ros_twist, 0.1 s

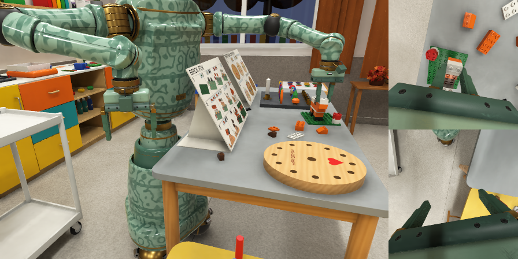R 334 -388 852, -1 0 -100, 68 74 0, 110. L 621 353 847, 0 1 -100, -86 -51 0, 30. Base. Camera 895 -775 1110, -61 71 -35, 76 65 -1

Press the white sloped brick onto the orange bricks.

right_twist: {linear: {x: 0.000, y: 0.000, z: 0.000}, angular: {x: 0.00, y: 0.00, z: 0.00}}
right_gripper: {position: 0.110}
left_twist: {linear: {x: 0.000, y: 0.000, z: 0.000}, angular: {x: 0.00, y: 0.00, z: 0.00}}
left_gripper: {position: 0.045}
cmd_vel: {linear: {x: 0.000, y: 0.000}, angular: {z: 0.00}}
